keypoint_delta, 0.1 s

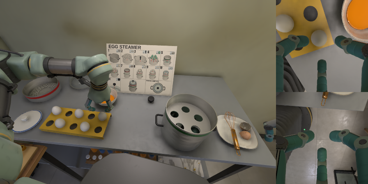R 412 349 150, 0 100 -1, 85 -1 -53, 30, tips 0 -23 146, 20 12 146, -20 12 146. L -178 448 365, -21 97 12, -3 -13 99, 50, tips 0 33 147, 28 -17 147, -29 -17 147. Base. Head 14 44. Camera 566, 0 70 72, 100 0 0

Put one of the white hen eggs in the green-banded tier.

R500500500496500502504500497t500500500i500500500m500500500 L499531493500499504501501495t500500500i499500500m500500500 B500500500
